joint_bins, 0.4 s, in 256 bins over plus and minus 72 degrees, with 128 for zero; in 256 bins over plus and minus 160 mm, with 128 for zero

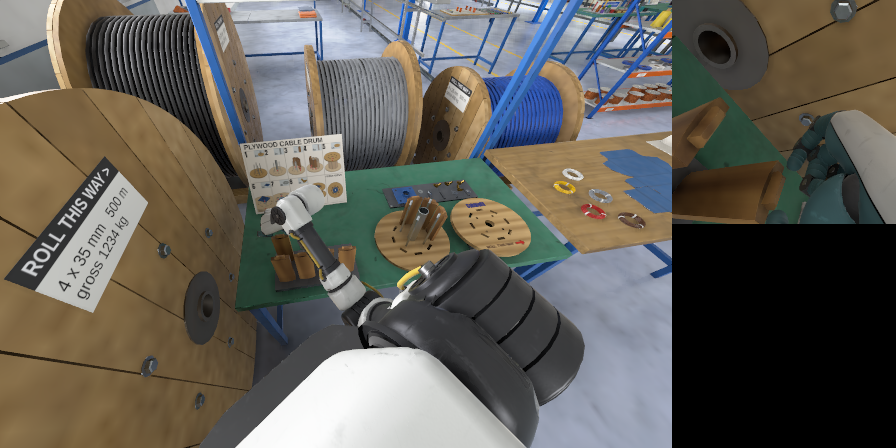R joints 13 4 110 25 -86 -58, 496 -196 957, 29 -18 -94, 52 85 0, 22, tips 16 21 107, 17 72 108, 6 44 74, -10 41 66, -21 39 59. Torso joints 450. Base. Head -41 51. Camera 49 -53 1546, 47 -41 -78, -66 -76 0

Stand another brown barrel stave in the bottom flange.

127 128 125 128 131 126 57 128 128 128 128 128 128 128 128 128 128 128 128 128 128 128 128 128 128 128 128 128
